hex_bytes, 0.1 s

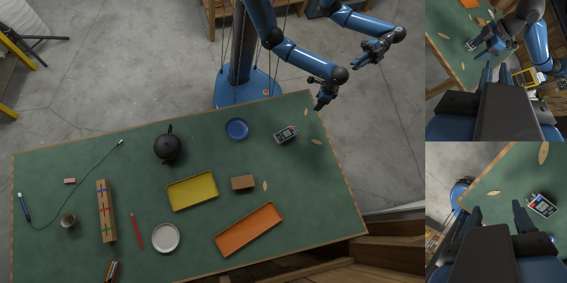R 503 1145 603, 0 100 0, -30 0 -95, 62. L 636 1012 718, -80 22 -56, -55 -64 53, 16. Base. Camera 1286, 0 94 33, 100 0 0

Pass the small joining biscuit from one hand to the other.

8008008008008008005728098058097F2810800D51800800800
